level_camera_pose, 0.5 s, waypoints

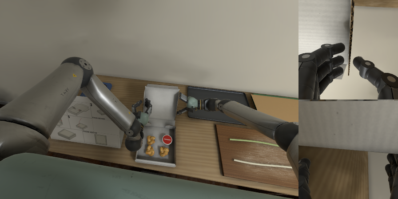R 146 661 433, -95 25 18, -12 -85 51, 126, tips 0 -75 145, 23 73 147, 0 73 147, -23 73 147. L -33 589 393, 15 15 98, -99 -3 16, 14, tips 0 17 145, 23 -15 147, 0 -15 146, -23 -15 146. Base. Head 9 54. Camera 748, 0 82 58, 100 0 0
R537665358405525518488415551126t500500500i500500500m500500500r500500500 L492647348515515598401497516014t500500500i500500500m500500500r500500500 B500500500 E500500

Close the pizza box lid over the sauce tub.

Ri500500499 L491647343515516598401497516014t500499500i500499500m500499500
